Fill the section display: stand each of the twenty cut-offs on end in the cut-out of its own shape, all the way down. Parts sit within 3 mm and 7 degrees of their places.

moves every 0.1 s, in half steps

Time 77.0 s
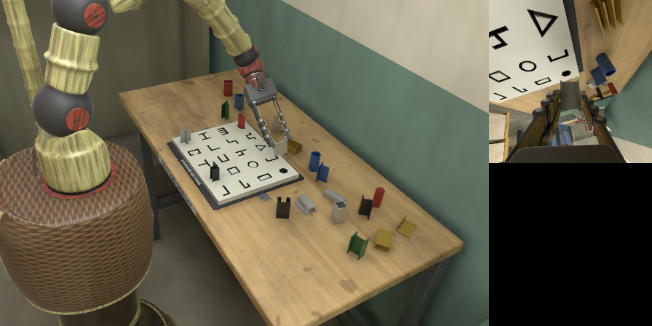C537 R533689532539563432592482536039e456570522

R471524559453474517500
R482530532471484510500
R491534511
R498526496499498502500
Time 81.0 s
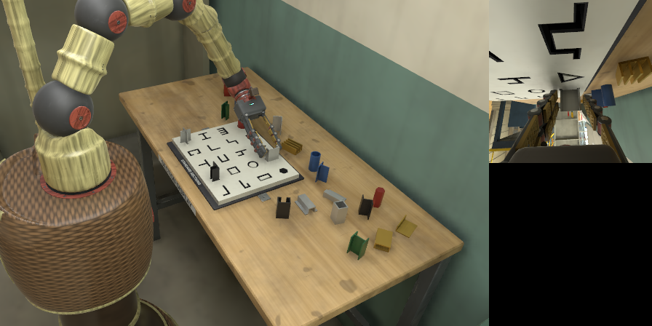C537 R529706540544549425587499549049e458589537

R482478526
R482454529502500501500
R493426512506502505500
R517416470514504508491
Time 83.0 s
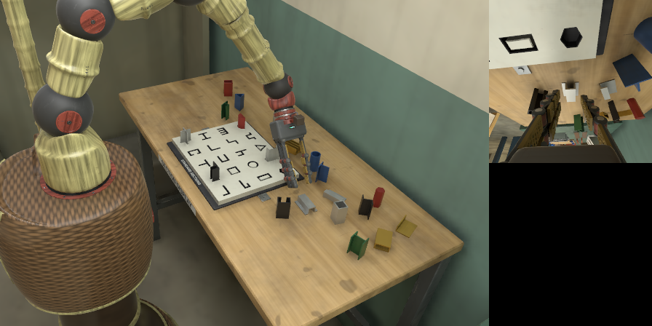C537 R550704497526579444590500543040e471568501

R510536475
R511534473500500500468
R509526476
R505518484
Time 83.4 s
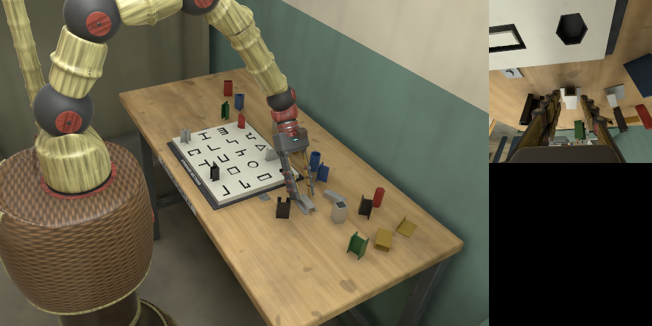C537 R552711492526579444590501543040e475573501

R502506491
hold
R500496497
R500496497500500500471
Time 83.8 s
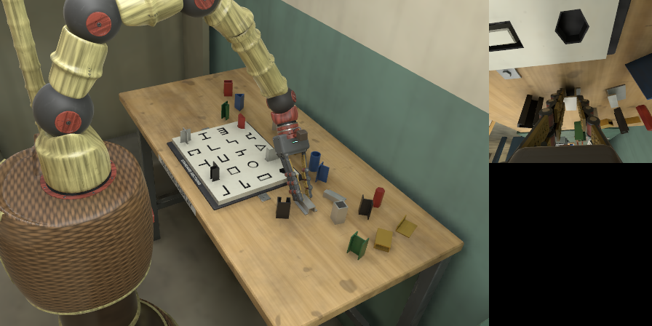C537 R552711492526579444590500543024e475574500

hold
hold
hold
R498494499
R498486499
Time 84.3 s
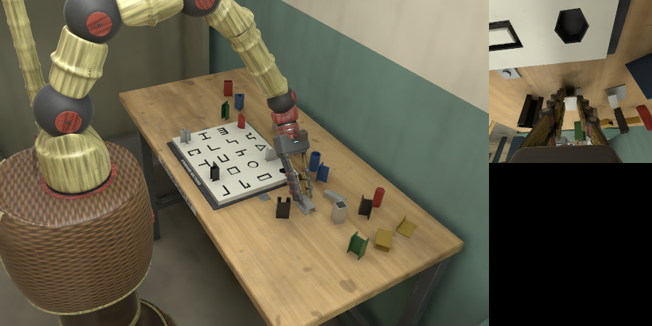C537 R552711492526579444590500543023e475574500

R498476499
R500460497
R498450496
R498448496
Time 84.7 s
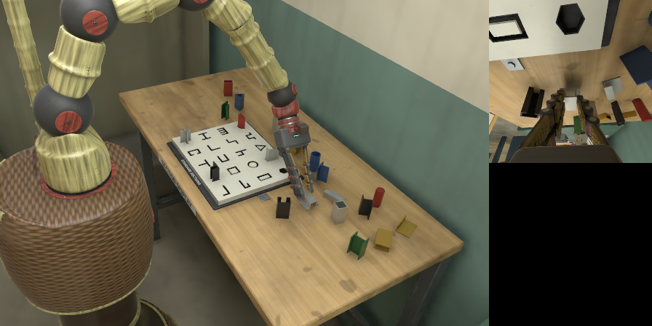C537 R553705492526579444590500543023e473569499

R498456496
R500472497
hold
hold
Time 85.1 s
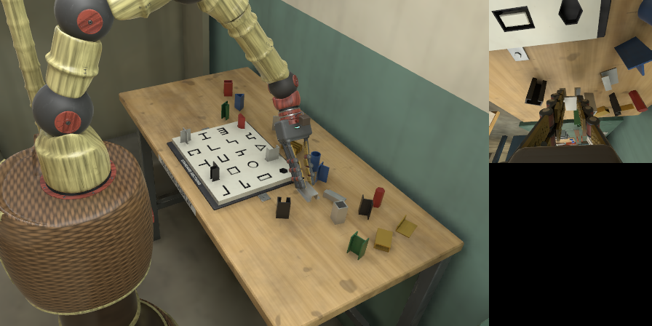C537 R553699492526579444590500543023e471566498

hold
hold
R492480507511504496500
R488462518522510492500
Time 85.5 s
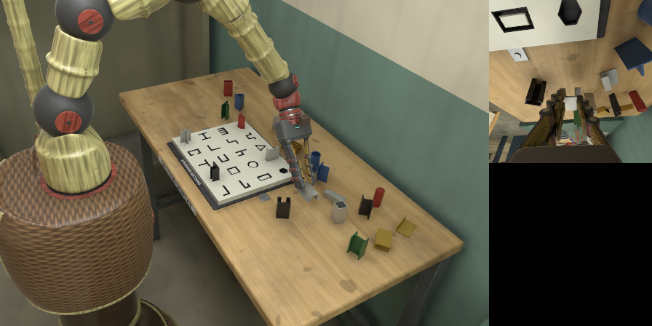C537 R552699493526579445591499542023e470565498

R480442538540518486500
R472438552554526484500
R466442565563534482500
R464454571568538482500
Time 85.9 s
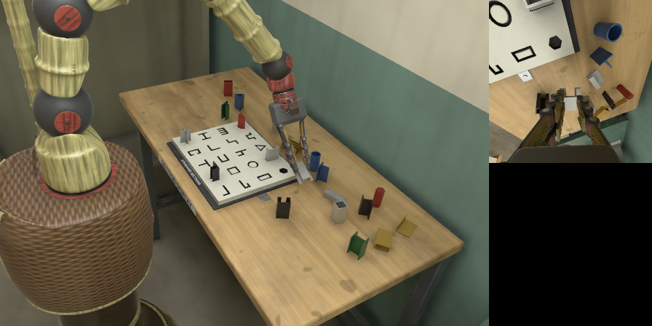C537 R547687502529590469595477522023e458552490

R462468577569540481500
R458476579568542482500
R452486582568542485500
R449492587568544485500
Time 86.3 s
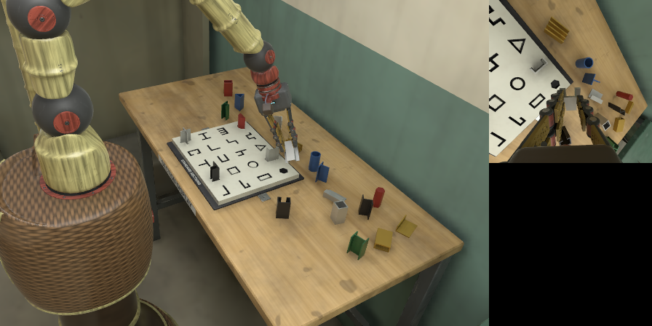C537 R539682519537593502591464481023e445544484

R443498590567546487500
R441500593564544490500
R450502575552534493500e481502511
R461504556535524495500e495502516
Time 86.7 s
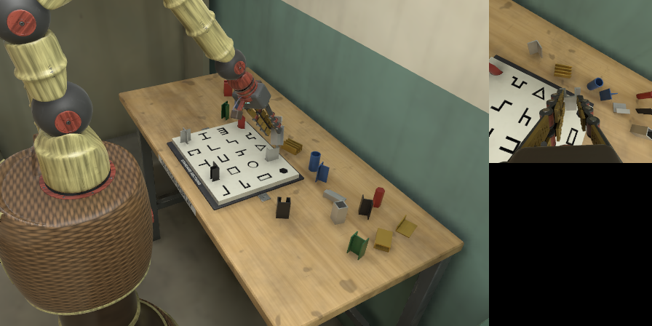C537 R529682535549583527578473443023e436545482

R468506543525520497500
R470508540521518499500
R470502540522516497500
R459504557529520495500
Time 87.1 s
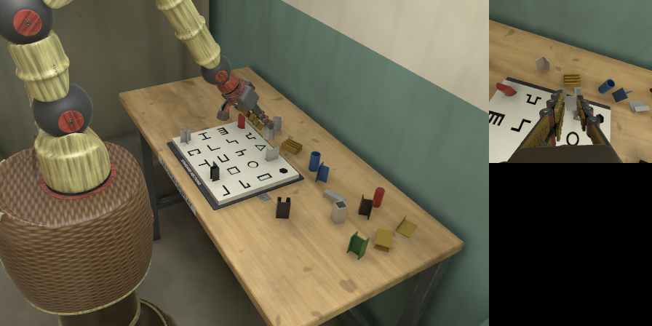C537 R524684544554577533569482430023e435545486

R442514579539528493500
R436528587540532491500
R440538578533528491500
R459538552523516493500
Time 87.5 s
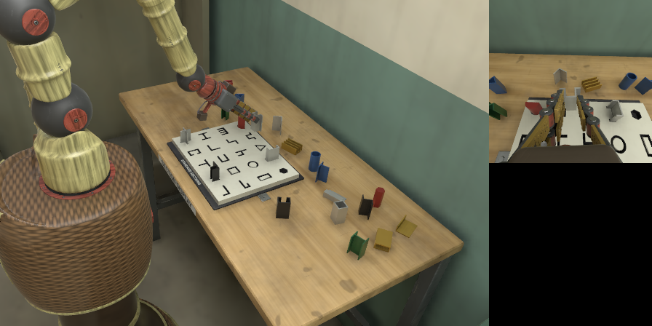C537 R514688558564566538554496416023e433551496

R480538522512506497500
R494530501
R499518494
R500506497
